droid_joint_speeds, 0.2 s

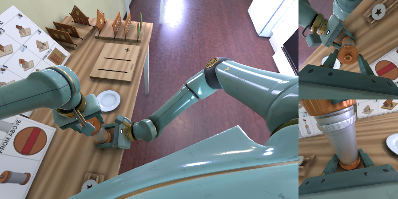R joints 62 20 -123 98 -47 -34 -54, 339 85 21, 33 86 -38, 94 -35 1, 63. L joints 74 31 -88 121 108 -112 131, 341 87 144, 0 0 -100, -9 100 0, 60. Torso joints 425. Base. Camera 103 -25 588, 49 -20 -85, -37 -93 0

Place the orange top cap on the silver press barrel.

[-0.01, -0.01, 0.00, -0.01, -0.01, 0.00, 0.01, 0.52, -0.24, -0.02, 0.21, 0.00, -0.01, -0.27, -1.84, 0.53, 0.003, 0.000, 0.000, 0.00]
